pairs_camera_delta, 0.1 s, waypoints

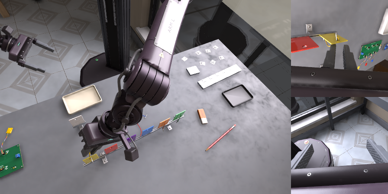R -431 -165 754, 80 33 50, -3 86 -52, 110. L -161 153 493, -59 63 51, -66 0 -76, 14. Camera 1410, 9 -51 -86

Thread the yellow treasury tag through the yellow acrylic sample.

R: position x=+0 y=+0 z=+0 rotation rx=-0.1 ry=+0.0 rz=+0.0 | L: position x=+5 y=-14 z=-14 rotation rx=-0.4 ry=+0.3 rz=+0.0 grip=+12
